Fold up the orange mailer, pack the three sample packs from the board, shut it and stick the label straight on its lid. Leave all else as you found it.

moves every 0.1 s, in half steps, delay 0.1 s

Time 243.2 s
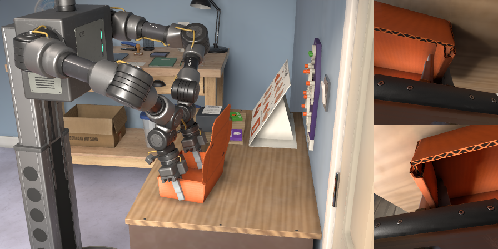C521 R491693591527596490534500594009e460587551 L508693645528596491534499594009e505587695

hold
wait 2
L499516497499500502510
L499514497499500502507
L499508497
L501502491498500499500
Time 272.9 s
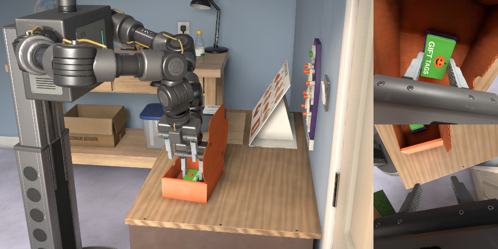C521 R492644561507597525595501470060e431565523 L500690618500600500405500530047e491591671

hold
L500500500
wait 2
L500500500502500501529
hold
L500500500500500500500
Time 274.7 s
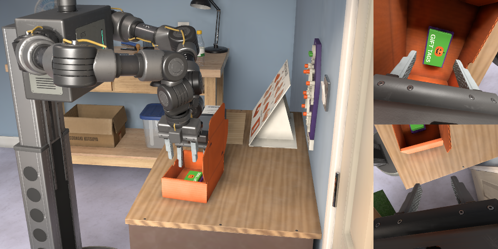C521 R492644561507597525595501470060e431565523 L500674620500600500405501530076e497578677

L527474613
L531492625
L529498624
L528500623502502501500
Re500502500 L525500623502508501500e528488616
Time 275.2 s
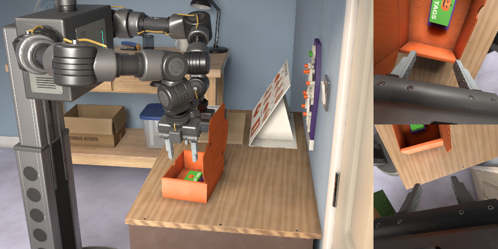C521 R493644562507597525595501470060e431565523 L507668648500600500405500530076e509574706

L523500622502520501500e520484613
L519500625502532501500e513480613
L515500624500546500500
L511500626500554500500
L509500625500556500500
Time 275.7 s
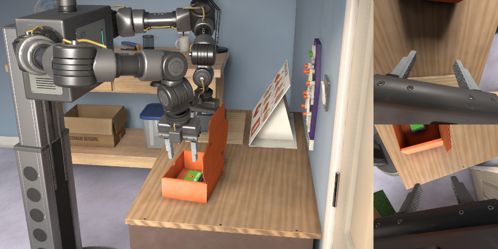C521 R492644561507597525595501470060e431565523 L511668679500600500416501554076e512570735

L512498625502558501500
L512500625502558501500e476486611
L512500625502560501500e469486611
L510500624500558500500e462486606
L510500624500558500500e453504613
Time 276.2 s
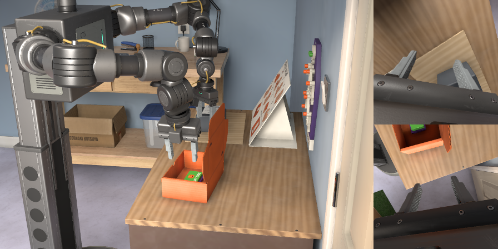C521 R492644561507597525595501470060e431565523 L514668710500600500453500588076e505567764

L510498624500558500500e445508614
L510500628502560501500e439512608
L512500625500560500500e435516596
L512500625500560500500
L512500625500560500500
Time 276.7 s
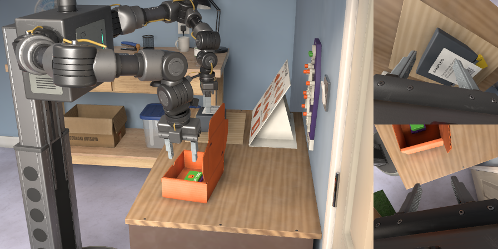C521 R492644562507597525595501470060e431566523 L517668742500600500502500600076e489570790

L512498625501558498500
L509500622501558498500
L509500608501552498500
L507500588502542501500
L505500558502528501500
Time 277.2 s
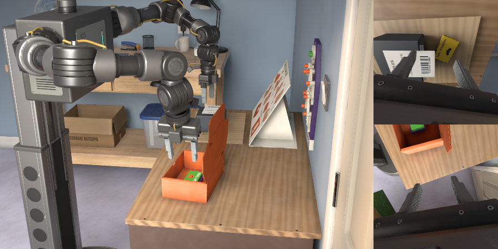C521 R492644562507597525595501470060e431565523 L519668771500600500548500588076e475571804

L504498527
L501498506501504498500
hold
hold
L494532501500500500491
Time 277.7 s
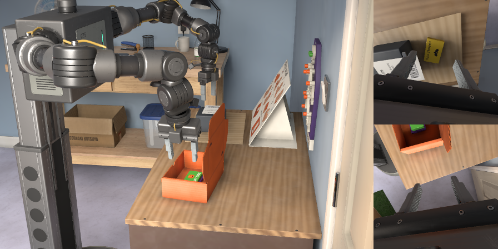C521 R492644561507597525595501470060e431565523 L519668776500600500555500583076e473571805

L489564502
L491588503
L497592501500498500500
L500580500e519540481
L498560499e510534488
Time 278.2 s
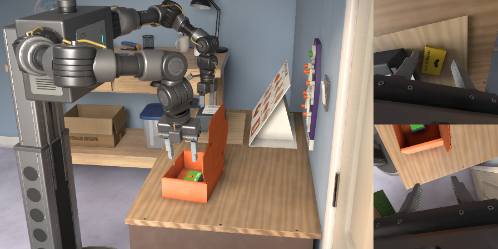C521 R492644562507597525595501470060e431565523 L518686777499600500555500584067e478579801

L498532499
hold
hold
hold
hold
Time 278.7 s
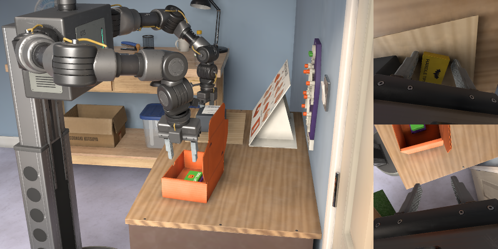C521 R492644562507597525595501470060e431565523 L518691777500600500555500584067e478582801

L500500500500500500496
hold
hold
L499500502500500500496
L500500500500500500496
L500500500500500500496
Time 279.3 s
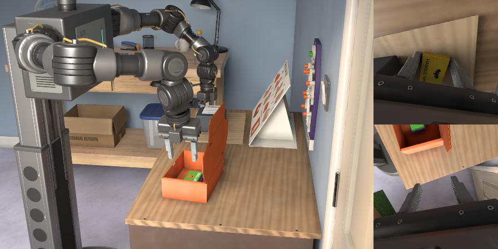C521 R492644562507597525595501470060e431564523 L518691777500600500555500584059e478582801

L500498500500500500496
L499498502500500500496
L500500500500500500496
L500500500500500500496
L500500500500500500496
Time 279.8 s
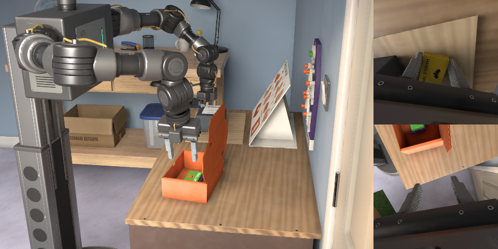C521 R492644562507597525595501470060e431564523 L518691777500600500555500584050e478582801

L500500500500500500496
L502486508
L509460523500500500496
L514428530
L511400524
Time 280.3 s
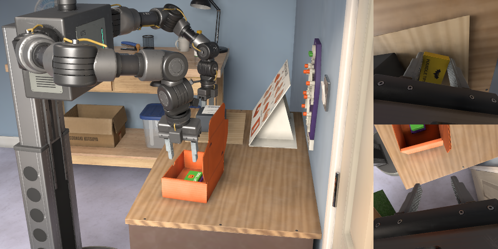C521 R492644562507597525595501470060e431565523 L520684780500600500555500584049e475579803

L502400489500508500500
L496424440502522501500
L492458399502532501500
L490484376502538501500e553486456
L490496372499540502500
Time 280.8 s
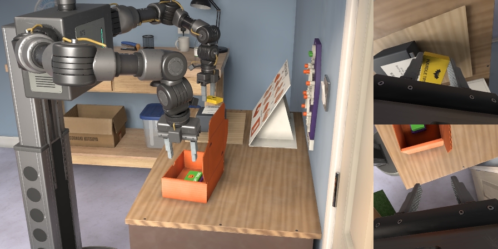C521 R492644561507597525595501470060e431564523 L519668765500600501569499572049e478573801

L489500369499540502500
L486500371499540502500
L486500371498540499500
Re498500499 L487500373498540499500e567496412
L487500373500538500500
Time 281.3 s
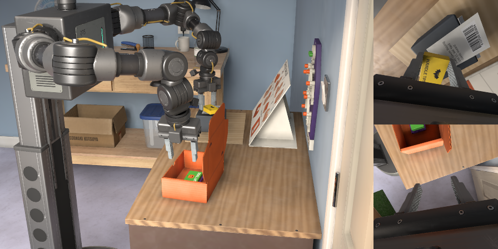C521 R492644562507597525595501470060e432564523 L516669733500600500590500544049e495572783

L490498372500540500500
L487500370499540502500
L487500373499540502500
L486500374500538500500e541498381
L487500373498540499500e532494378
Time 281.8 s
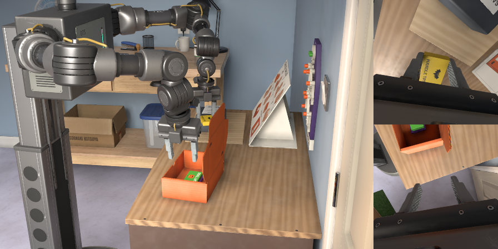C521 R492644562507597525595501470060e432564523 L513669701500600501599500510049e508573754

L489498374498540499500e522498378
L487498373500540500500e516504377
L487500373500538500500e510502375
L483502375500532500500
L478506376498526499500
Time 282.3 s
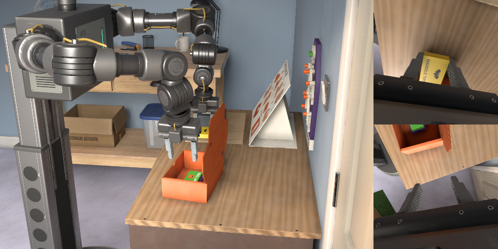C521 R492644561507597525595501470060e432564523 L510669669500600501597500478049e512573723

L472508374498516499500
L468512377498508499500
L464514379
L462514382
L467512393
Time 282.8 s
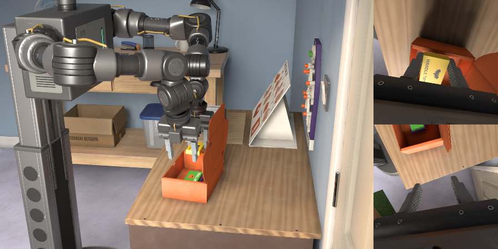C521 R492644561507597525595501470060e431564523 L502672638500600501595500470049e505577693

L473510413
L482508443
hold
L500500496
hold
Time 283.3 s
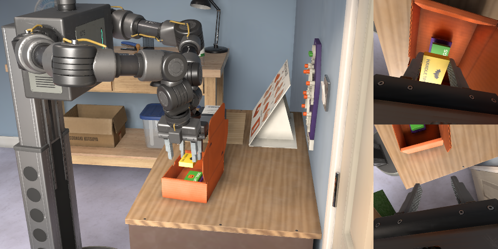C521 R492644561507597525595501470060e431564523 L499674625500600500595500470049e499579680

hold
L507528500
L516554498
L514564500
L510550499
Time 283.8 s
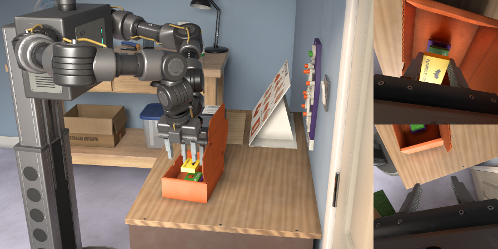C521 R492644561507597525595501470060e431564523 L501682625500600500595500470049e497585679

L506534502500500500500
L502516501
L500506500
hold
hold
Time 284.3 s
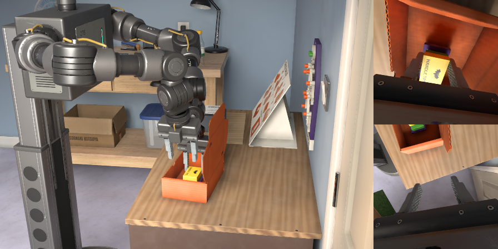C521 R492644561507597525595501470060e431564523 L502686625500600500595500470049e496588678

L500500500500500500516
hold
hold
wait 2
L499498502
L499492502
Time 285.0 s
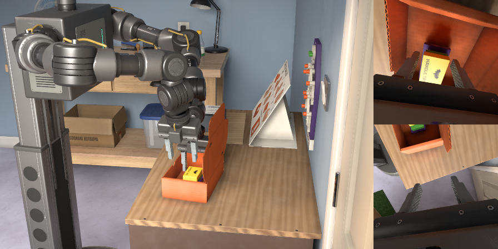C521 R492644561507597525595501470060e431564523 L502686625500600500595500470065e496588678

L493466503
L488438507500496500500
L489424521498478503500
L492428538497458508500e535456556
L502448552495438511500e539462573
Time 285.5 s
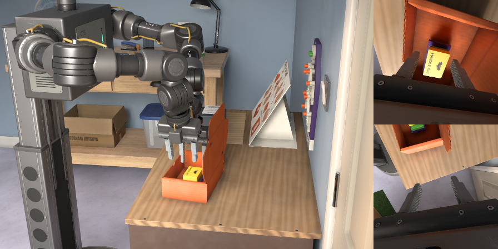C521 R492644561507597525595501470060e431565523 L499675627499600499598501479065e501580685

L510470559494426513500e538482584
L511482560493420515500
L513484561493418515500
L513484561493418515500
L513486561493418515500
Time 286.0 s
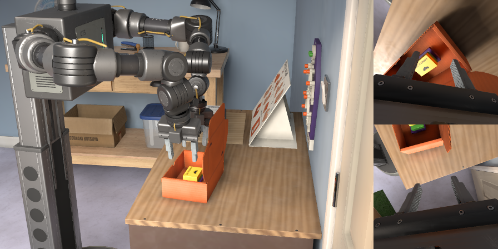C521 R492644561507597525595501470060e431564523 L502667642492599490590512543065e510580709

L514484559493420515500
R502498504501502498500 L515484558493420515500
R517488521509502497500 L516484553494420517500
R537478543518500495500 L516486546495420523500
R554468564525500495500 L518486535495422530500
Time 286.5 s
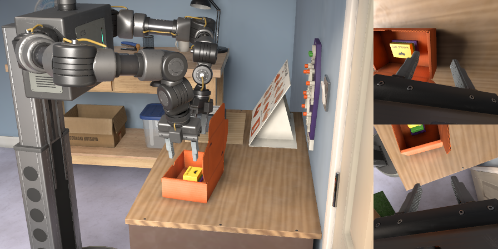C521 R495643564509595529595500469060e433565524 L505663656490597477538525589065e511584733

R563462576530500494500 L518488524496426536500
R565462583532500495500 L518488516496428540500
R563466584530500494500 L518488512494430542500
R555478584523500494500 L520486510493430543500e489518550
R545490584517500496500 L521486509493430543500
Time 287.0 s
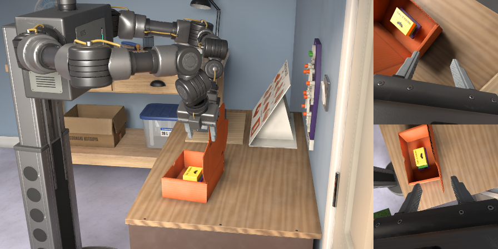C521 R510634584513585551595503470060e442568531 L510660661479590463469530590065e509590747

R535502585508500498500e542510534 L522486507494430542500
R529512583 L523488508494428542500
R523516575501500498500 L528486509494430542500
R517514561 L536484504492432542500
R510508535 L561484490490446537500
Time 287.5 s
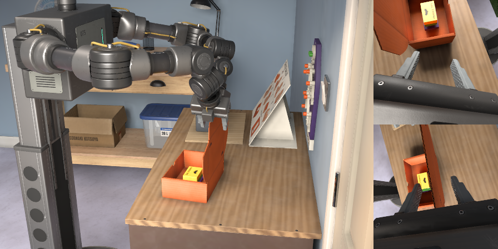C521 R518636604514582556596504471060e452571540 L516656663476579444415511552065e504596758

L587484476489462528500
R501500498 L604484460489480517500
L604486458491492511500
L590488461493498507500
L572490470493500503500
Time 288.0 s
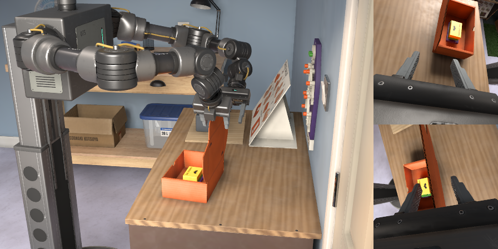C521 R519637607514582556595504470060e453572541 L539653656476569431405496530065e509594742

L541494484
hold
hold
L497500501500500500500
hold
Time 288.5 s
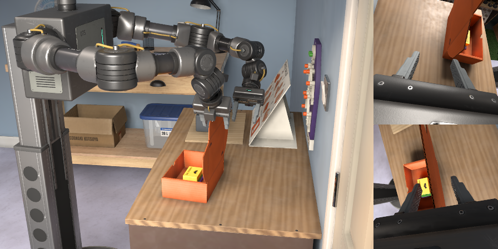C521 R519637607514582556595504470060e453572541 L546652654476567430405497530065e510591735

hold
R500500500500500500460 L500500500500500500481
R500500500500500500460 L500500500
R499500502500500500460
R500500500500500500460
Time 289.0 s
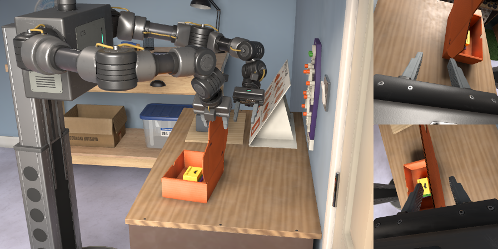C521 R519637607514582556595504470039e453572541 L546652654475567430405496530046e510591735

R500500500500500500461
hold
hold
hold
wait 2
L493504488
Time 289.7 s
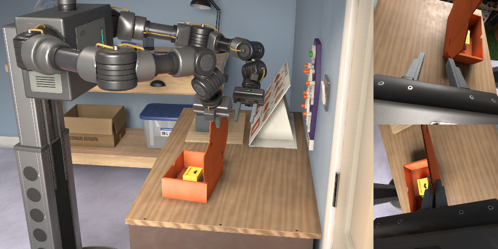C521 R519637607514582556595504470002e453572541 L546652653475567430405496530046e510591735

L484512466
L468516458
L452508471
L441502488
L436498492
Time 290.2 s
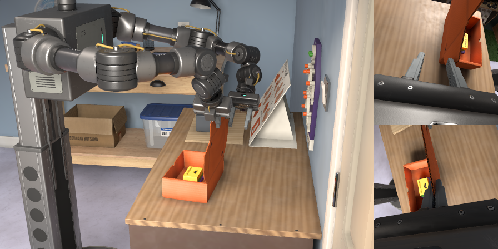C521 R519637607514582556596504471002e453572541 L537654647476567430405496530045e508597737

L438498481500500500500
L445498464e495514508
L456498447e499510483
L470500440
L489500440
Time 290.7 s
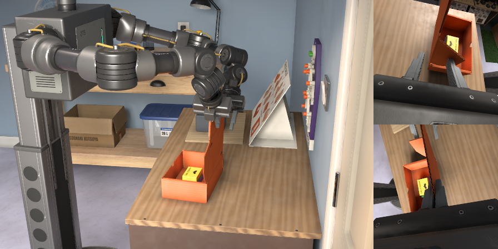C521 R518637606514582556596504471002e453572541 L525654638476567430405496530046e507601738

L503500447
L517500459
L527500472
L527500484
L519498493
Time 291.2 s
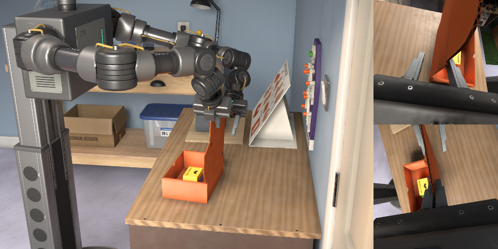C521 R519637606515582555595503470002e453572541 L529654629475567430405496530046e508599727

hold
L503496502
L502496501
L502496501
L500496500
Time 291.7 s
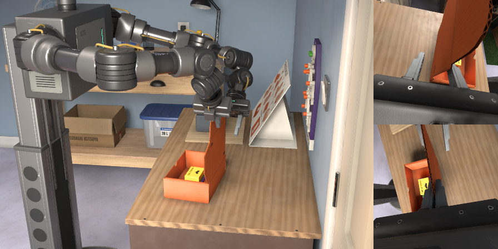C521 R519637607515582555595503470002e453572541 L530654629475567430405496530046e508599726

L500494500
hold
hold
L501496498
hold
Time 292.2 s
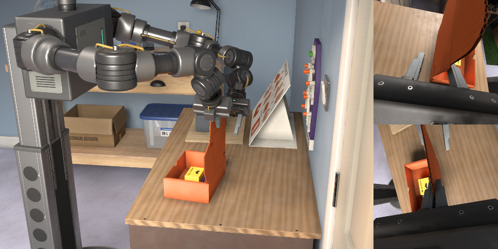C521 R519637607515582555595503470002e453572541 L530653629476567430405496530046e509599727

L500494500
hold
L502496501
L502496501
L500496500
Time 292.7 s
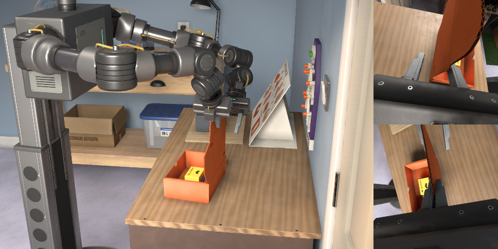C521 R519637607515582555595503470002e453572541 L530652629475567430405496530046e509598727

L500496500
L491490499
L476480501503500499500
L467470493508500498500
L472462477516500494500
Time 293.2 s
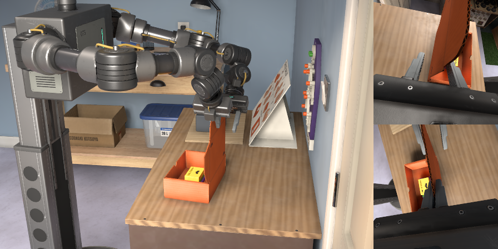C521 R519637607514582556595504470002e453572541 L526649629476569432405496530046e509597728

R497500501500500500500 L481456464522502493500
R498500499 L487454461524502492500
L487458461520500494500
L486466462517500496500
L490478472511500498500
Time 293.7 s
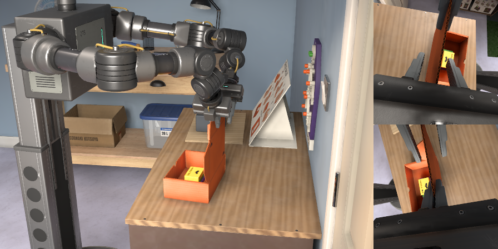C521 R519637607514582556595504470002e453572541 L522638620480581444405496529046e510584713

hold
hold
L500500500
hold
R500500500500500500540 L498500499500500500460
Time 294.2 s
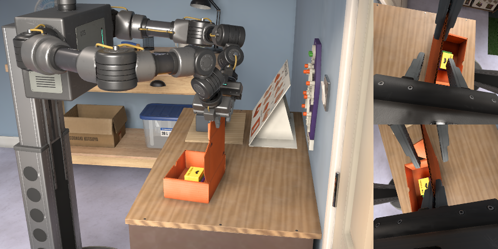C521 R519637607514582556595504470002e453572541 L522637618480582446405496530046e510582710

R500500500500500500540 L500500500500500500460
R500498500500500500540 L500500500500500500460
R500498500500500500535
L500500500500500500470
hold
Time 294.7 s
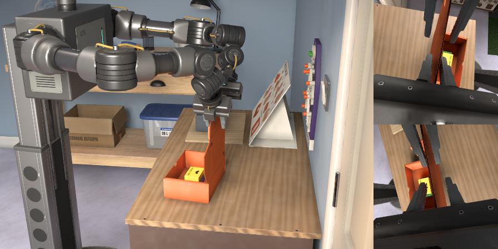C521 R519637607514582556595504470045e453572541 L522637618480582446405496529003e510582710

hold
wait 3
R498498496
R491494470503500499500
R483486441507500497500
R476480413509500497500
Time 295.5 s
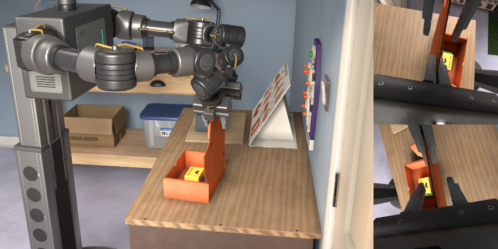C521 R518636603514581556595504470045e449572537 L522637618480582446405496529002e510582710

R474480400511500498500
R490494394512500496500
R512516401516500494500
R537540417518500495500
R552556431518500495500
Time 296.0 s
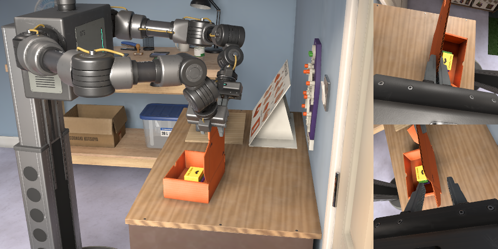C521 R516635579518573565596503471045e442574530 L522637618480582446404496529002e510582710

R544572455515500495500
R522580476509502497500
R491570499
R468550513
R452526526e449522457
